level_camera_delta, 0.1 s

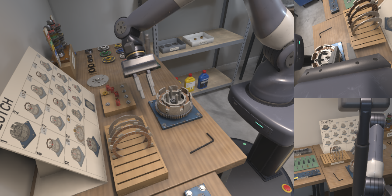R -26 345 451, 25 74 -63, -95 4 -32, 27. Base. Camera 1344, -5 63 78, 100 8 0

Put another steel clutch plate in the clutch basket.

R460520476496501495500 B500500500
